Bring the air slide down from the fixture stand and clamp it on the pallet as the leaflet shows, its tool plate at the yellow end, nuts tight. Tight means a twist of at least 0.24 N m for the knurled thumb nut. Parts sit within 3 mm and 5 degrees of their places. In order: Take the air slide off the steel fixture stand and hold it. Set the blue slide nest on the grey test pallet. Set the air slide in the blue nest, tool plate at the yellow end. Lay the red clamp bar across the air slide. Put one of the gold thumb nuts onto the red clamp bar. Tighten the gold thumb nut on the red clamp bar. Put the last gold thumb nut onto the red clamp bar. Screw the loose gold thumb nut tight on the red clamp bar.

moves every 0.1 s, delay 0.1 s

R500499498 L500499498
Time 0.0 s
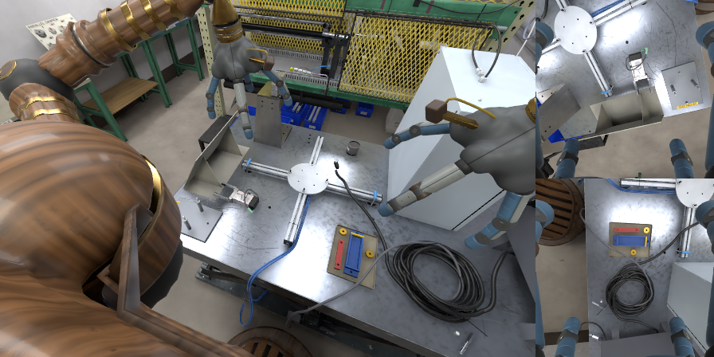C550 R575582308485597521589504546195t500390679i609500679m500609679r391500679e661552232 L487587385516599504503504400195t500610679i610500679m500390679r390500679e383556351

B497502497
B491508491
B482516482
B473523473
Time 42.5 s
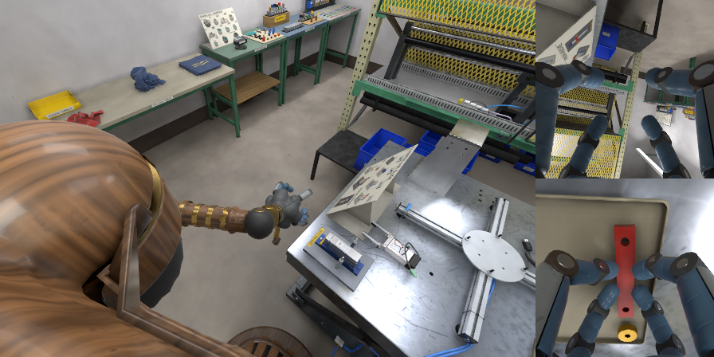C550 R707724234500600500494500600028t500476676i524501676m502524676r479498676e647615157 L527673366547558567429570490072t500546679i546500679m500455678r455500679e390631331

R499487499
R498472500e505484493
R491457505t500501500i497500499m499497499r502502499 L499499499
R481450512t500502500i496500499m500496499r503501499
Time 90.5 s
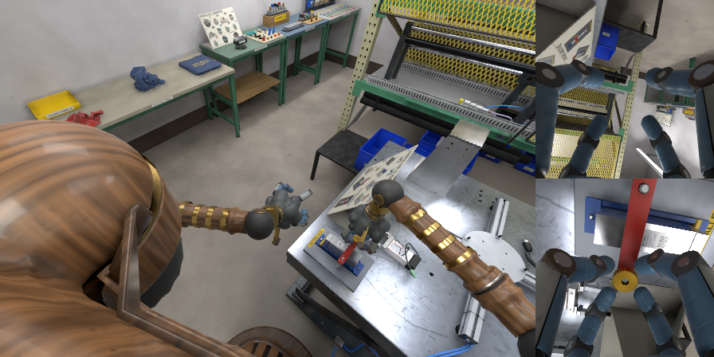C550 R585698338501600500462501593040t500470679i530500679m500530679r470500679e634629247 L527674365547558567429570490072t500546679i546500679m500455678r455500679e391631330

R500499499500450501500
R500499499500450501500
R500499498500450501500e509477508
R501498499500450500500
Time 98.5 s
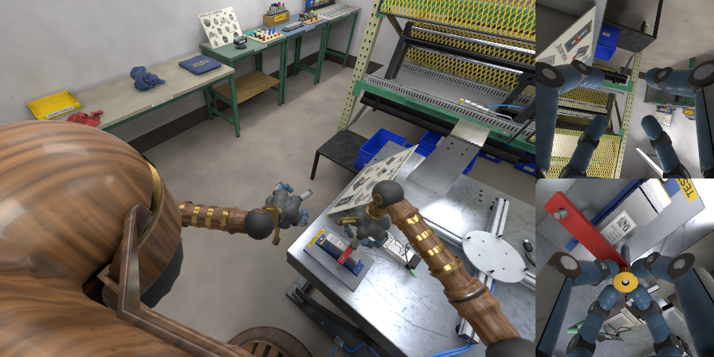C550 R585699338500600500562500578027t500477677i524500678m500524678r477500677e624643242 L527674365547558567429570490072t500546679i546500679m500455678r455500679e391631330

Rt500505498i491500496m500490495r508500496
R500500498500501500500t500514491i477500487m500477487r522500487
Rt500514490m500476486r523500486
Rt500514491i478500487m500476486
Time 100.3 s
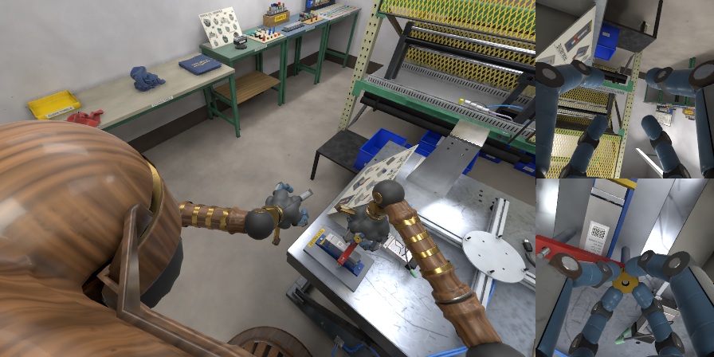C550 R585699339500600499593501536023t500479676i521494677m504522677r479503677e617649241 L527674365547558567429570490072t500546679i546500679m500455678r455500679e391631330

Rt500499500i500499500m501500500r500501500
Ri500497500m501501500r499501500
R500498498t500499499i501498499m500502499r498501499
R500489498t500499499i501499499m500502499r498501499e506493504
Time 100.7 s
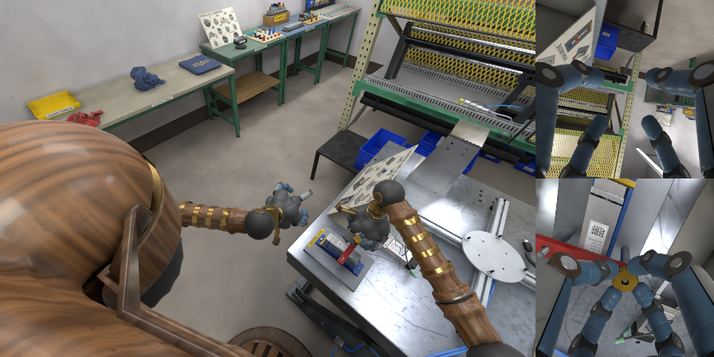C550 R585699339500600500593501536027t500476678i524494678m505523678r477503677e617649241 L527674365547558567429570490072t500546679i546500679m500455678r455500679e391631330

R501477498t500499499i501499498m500503499e518481508
R509473492t500498500i502500499m499503500r497500500e529474503
R519477484500500500500t500497501i504503501m498503501r496498501e536472493
R533484474t500496502i504505502m497503502r496497502e546465480
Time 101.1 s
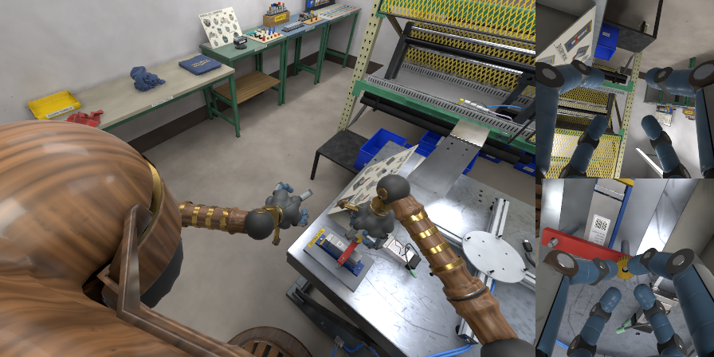C550 R588690337500600500593500536032t500475677i525493676m504526677r475504676e628640241 L527674365547558567429570490072t500546679i546500679m500455678r455500679e391631330

R545491464498498501500t500498502i503506502m496502502r497496502e553456469
R553496459495495503500t500504501i496504501m497496501r504498501e545461465
R554499458491492504500t500511501i490502501m498490501r510499501e530475466
R553501459489490505500t500512500i489501500m500488500r511500500e520483473
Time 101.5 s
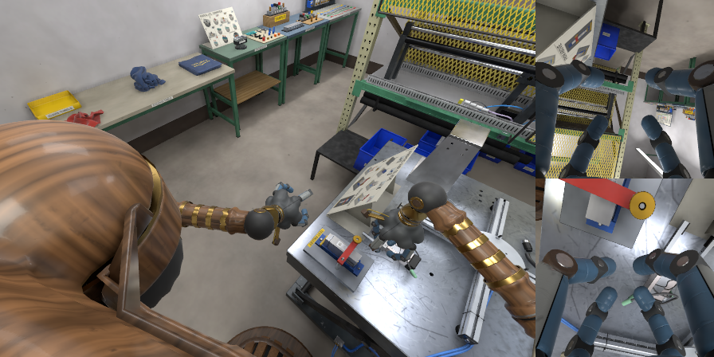C550 R607687322499600496591502540032t500475679i527500679m500527679r474500679e646625226 L527674365547558567429570490072t500546679i546500679m500455678r455500679e390631330

R552503460487488504500t500510500i488500500m500488500r512500500e516483479
R553504460486487503500t500505497i492500496m500491496r508500496e514482484
R553505460486487503500t500501500i499500500m500498500r501500500e513481488
R552506460486487502500t500501500i498500499m500498499r502500499e512481490
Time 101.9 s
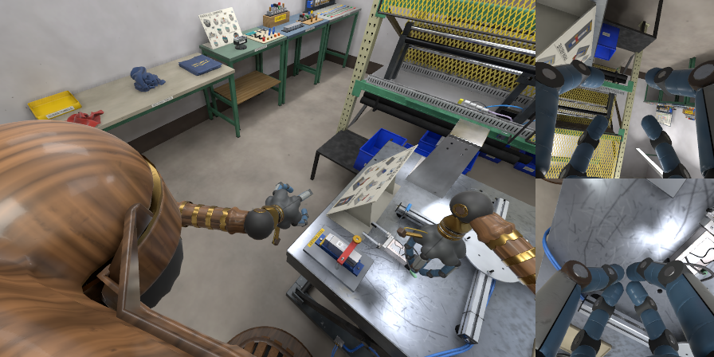C550 R630688304496597478582516554007t500486678i514500677m500513678r486500677e653618216 L527674365547558567429570490072t500546679i546500679m500455678r455500679e390631330

R552506460486487501500t500508497i489500495m500489495r511500495e511481493
R552507460486487500500t500500501i501500501m500500501r499500501e510481496
R552508460486487500500t500501499i499500499m500498499r501500499e509481498
R550507461486487499500t500501499i499500499m500498499r501500499e512468503
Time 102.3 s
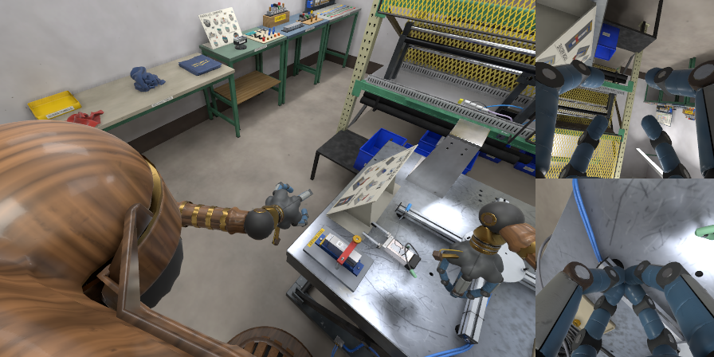C550 R652691287500591458570529565005t500487678i513500678m500512678r487500678e657610213 L527674365547558567429570490072t500546679i546500679m500455678r455500679e390631330

R549507462487488498500t500499500i501500501m500501500r499500501e516451511
R550507461487488497500t500503499i496500499m500495498r504500499e513452514
R551507461487487497500i497500499m500496498r503500499e506472510
R550508461488487497500t500507496i490500494m500489494r510500494e502489504
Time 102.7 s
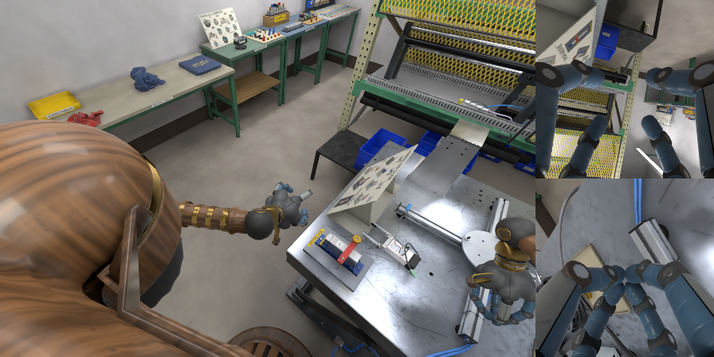C550 R675695269511581442558542570004t500488678i513500678m500512678r487500678e662592216 L527674365547558567429570490072t500546679i546500679m500455678r455500679e390631330

R550509460488487496500t500505497i494500496m500493496r506500496e501496502
R550510460488487495500t500501499i498500499m500498499r502500499e500499502
R549510460488487495500t500501500e499507498
R549511461489488494500
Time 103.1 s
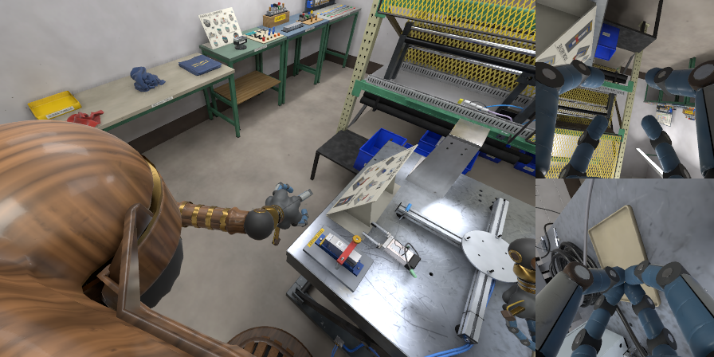C550 R698699252527568432547552571003t500488677i512500677m500511677r488500677e663592215 L527674365547558567429570490072t500546679i546500679m500455678r455500679e390631330

R548513461491489494500i498500499
R548513461493491496500e499509495
R546515463496494497500e497517488
R539516468e495524485
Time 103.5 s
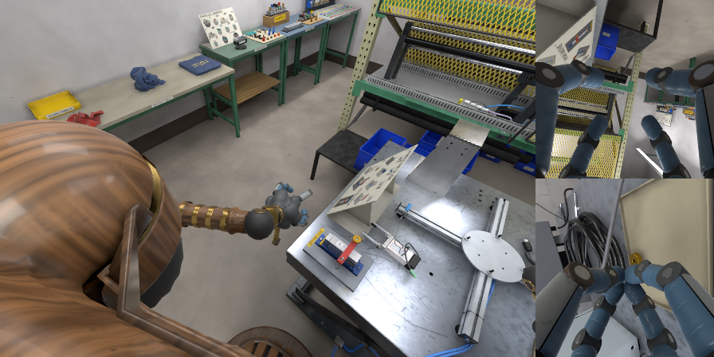C550 R720703235541557428541559570003t500488678i513500678m500511678r487500678e662596211 L527674365547558567429570490072t500546679i546500679m500455678r455500679e390631330

R530517474e493528488
R518518484e492527496
R506520493
R499514499
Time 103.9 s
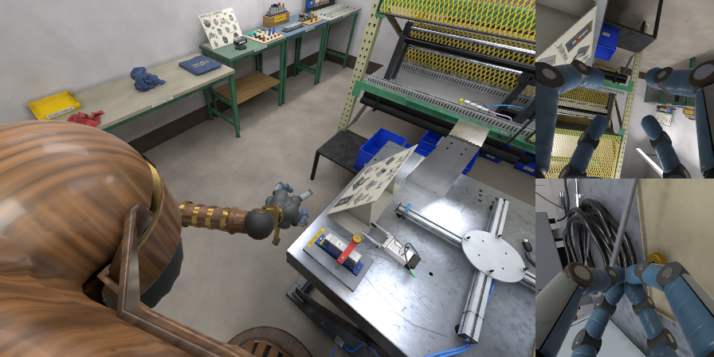C550 R732711225541556428541559570003t500488678i513500678m500511678r487500678e659606208 L527674365547558567429570490072t500546679i546500679m500455678r455500679e390631331

hold
hold
hold
hold
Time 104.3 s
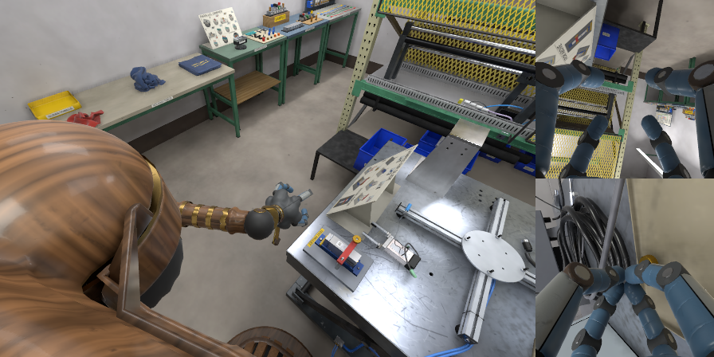C550 R732714225542556429541559570003t500488678i513500678m500511678r487500678e659607208 L527674365547558567429570490072t500546679i546500679m500455678r455500679e390631330

hold
hold
R498499501
hold
R498499500
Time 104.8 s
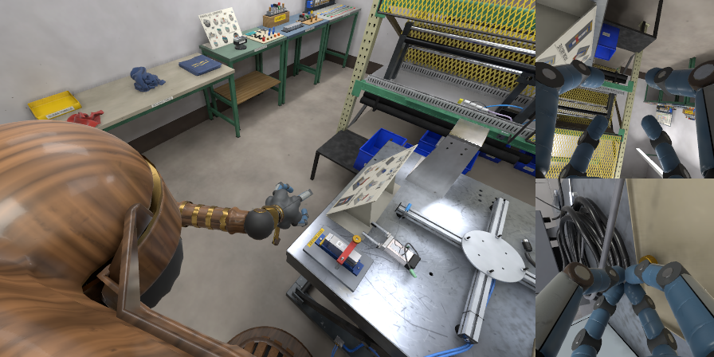C550 R732714226542556429541559570003t500488678i513500678m500511678r487500678e658607208 L527674365547558567429570490072t500546679i546500679m500455678r455500679e390631330

hold
hold
R502504496
R505509492
R505511490e494515501
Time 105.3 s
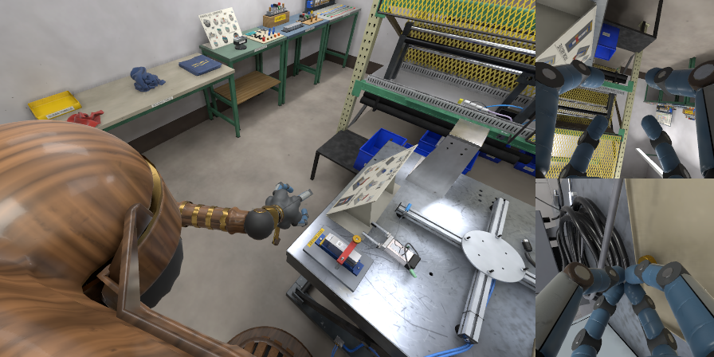C550 R732716225542556429541559570003t500488678i513500678m500511678r487500678e658609209 L527674365547558567429570490072t500546679i546500679m500455678r455500679e390631330

R504510491e493517497
R502508492e494514499
R501506495
R499504498
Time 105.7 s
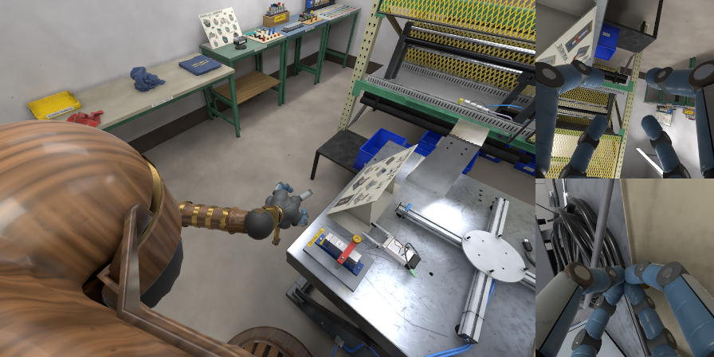C550 R734720221542556429541559570003t500488678i513500678m500511678r487500678e655614207 L527674365547558567429570490072t500546679i546500679m500455678r455500679e390631330

R498503500
R498502502
R497502504
R495501508
